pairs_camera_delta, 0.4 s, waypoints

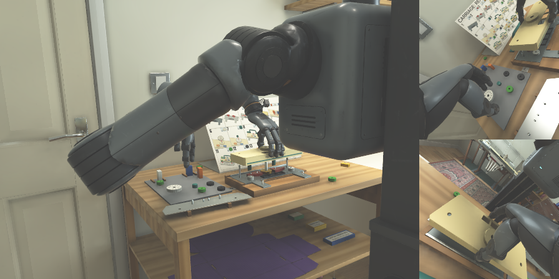R 205 36 1119, 4 98 18, 48 14 -87, 83, tips 18 -2 123, 28 97 124, 6 98 125, -17 98 121. L -66 61 971, 4 98 19, -4 19 -98, 45, tips 16 -16 124, 26 -77 125, 6 -78 125, -13 -40 66. Base. Camera 356, -4 -98 -18

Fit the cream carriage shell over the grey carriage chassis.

R: position x=+2 y=+19 z=+3 rotation rx=+0.0 ry=-0.5 rz=-0.1 grip=-15 thumb thumb_x=+2 thumb_y=+35 thumb_z=-1 index index_x=-1 index_y=-20 index_z=+2 middle middle_x=+0 middle_y=-10 middle_z=+0 ring ring_x=+0 ring_y=-5 ring_z=+1 | L: position x=+0 y=+0 z=+0 thumb thumb_x=+0 thumb_y=+0 thumb_z=+0 index index_x=+0 index_y=+0 index_z=+0 middle middle_x=+0 middle_y=+0 middle_z=+0 ring ring_x=+0 ring_y=+0 ring_z=+0
